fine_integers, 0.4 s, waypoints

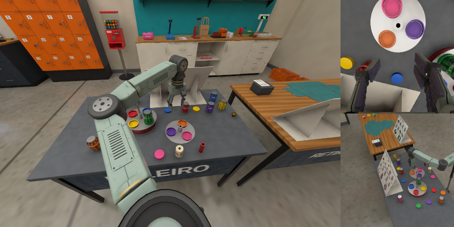R 776 -104 921, 0 0 -100, -29 96 0, 69. Base. Camera 239 -9 1354, 73 -8 -68, -11 -99 0
77610,-10385,92084,4621,-31041,3,6850,0,0,0

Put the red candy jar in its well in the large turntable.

77583,-10349,92111,4621,-31043,7,6852,7339,-6379,57
